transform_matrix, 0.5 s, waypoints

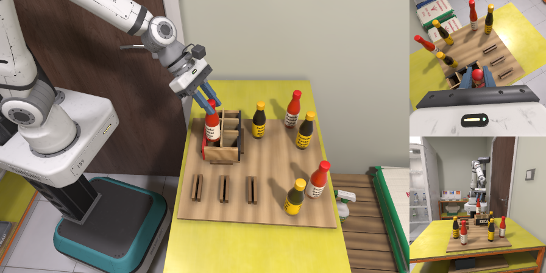R 572 139 1068, 62 -11 -78, -18 -98 0, 24. Base. Camera 780 -364 1600, -28 58 -77, 93 35 -7
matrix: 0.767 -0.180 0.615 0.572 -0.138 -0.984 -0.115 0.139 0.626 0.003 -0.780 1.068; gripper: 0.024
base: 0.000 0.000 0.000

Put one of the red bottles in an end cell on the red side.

matrix: 0.768 -0.180 0.615 0.572 -0.138 -0.984 -0.115 0.139 0.626 0.003 -0.780 1.009; gripper: 0.000
